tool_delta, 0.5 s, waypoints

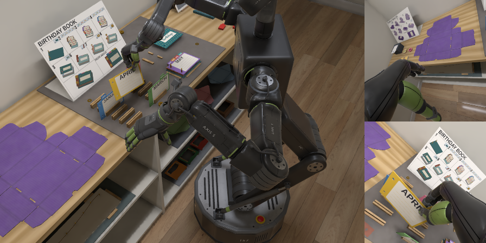R -216 961 1209, 1 100 -2, -88 2 47, 0, tips 18 44 123, 20 55 126, 5 52 125, -12 48 120, -27 50 109. L -116 892 755, 0 100 1, 100 0 -1, 96, tips 15 12 123, 21 -106 124, 4 -106 125, -13 -107 122, -28 -104 102. Base. Camera 1990, -1 73 69, 100 2 0

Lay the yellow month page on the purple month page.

R346498496559501506500t500529485i500478490m500492496r500499499l500500500 L501500500500500500500 B500500500
